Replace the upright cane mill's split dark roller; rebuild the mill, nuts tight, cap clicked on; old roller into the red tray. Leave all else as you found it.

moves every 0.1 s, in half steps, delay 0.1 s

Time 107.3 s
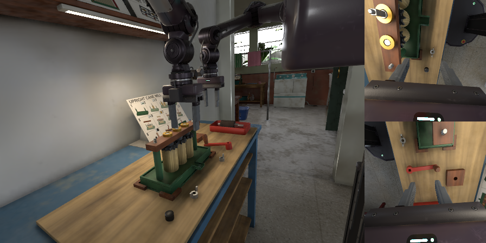C515 R532539449500600500415500552041e592442482 L500541377499600500585501447066e478440315

R526550413 L508590463e490552494
R516566424 L502598480e492558510
R506582439 L501596490
R496590454 L502586492e496572500
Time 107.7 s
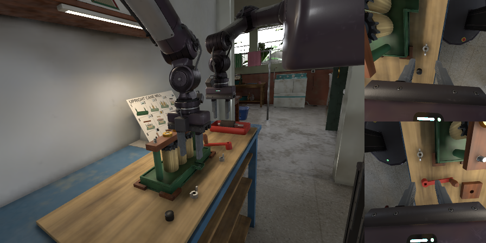C515 R538553428500600500415500552041e576451478 L502564368500600500585500447042e476454313

R492590463 L503566494
R489586469 L501542495
R491568480 L501520497
R495542487e479526484
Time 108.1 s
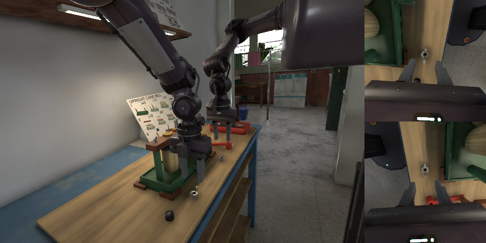C515 R536571422501600500415501552041e568461474 L502576367500600500585500447042e476462313

R499520494e487510489
hold
hold
hold
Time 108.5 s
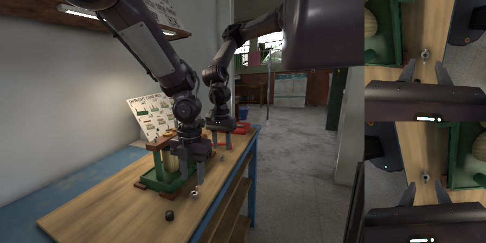C515 R534577420500600500415500552041e565464472 L502577367500600500585500447042e476463313

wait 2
L503500501
R503500501 L504500502
hold
R503498501
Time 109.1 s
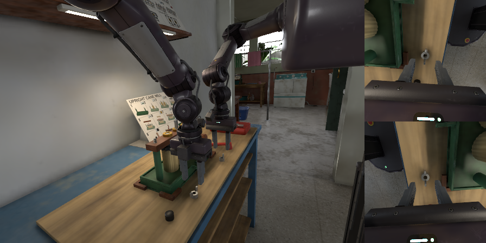C515 R535577420500600500415500552041e565464472 L502577367500600500585500447042e476463313

hold
hold
R502510499500502500500 L502508499502502499500
R502522499500506500500 L502520499502504499500
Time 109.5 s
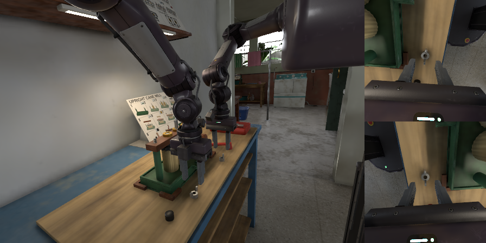C515 R535577420500600500415500553041e565464472 L502577367500600500585500447042e476463313

R502530499500506500500 L501530497500504500500e503524505
R500534500500506500500 L502534499500504500500e505536501
R502534499 L503534501e504534500
R503532498 L502532499
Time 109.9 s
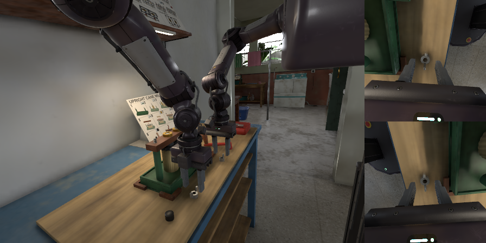C515 R534585420501600500417501556041e564470470 L502585367500600500583500444042e477470313

R503526498 L502526499
R502520499e503520498 L502520499
hold
R503502501 L502502499
